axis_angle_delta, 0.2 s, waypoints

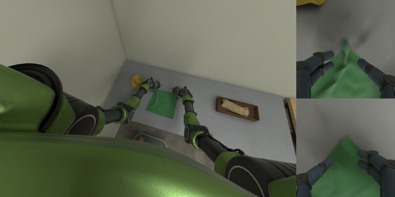R 625 -94 852, 25 0 -97, -61 -78 -16, 43, tips 0 -31 146, 12 30 147, -12 30 147. L 624 112 852, 24 0 -97, 63 -76 16, 44, tips 0 31 146, 12 -30 147, -12 -29 146. Base. Head 18 66. Camera 92 19 1804, 39 13 -91, 30 -95 0

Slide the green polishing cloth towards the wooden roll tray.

right position: -0.8 -0.4 1.6; rotation: -0.24 0.13 0.96 10.4; gripper: 4.3; thumb: 0.0 0.0 0.0; index: 0.0 0.0 0.0; middle: 0.0 0.0 0.0
left position: -0.8 0.4 1.6; rotation: 0.21 0.12 -0.97 10.3; gripper: 4.4; thumb: 0.0 0.0 0.0; index: 0.0 -0.1 -0.1; middle: 0.0 0.0 0.0
base: 0.0 0.0 0.0
